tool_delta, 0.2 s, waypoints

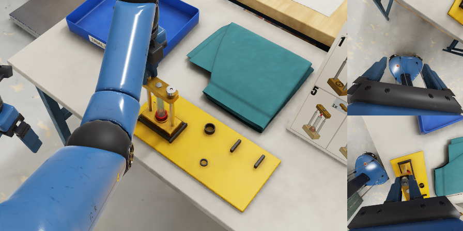R -78 731 609, 0 100 0, 70 0 71, 22. L -366 780 471, 11 99 4, 91 -8 -41, 94. Base. Camera 912, -2 83 56, 100 2 0

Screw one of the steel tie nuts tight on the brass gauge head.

R501500499500500532488 L500500500 B500500500
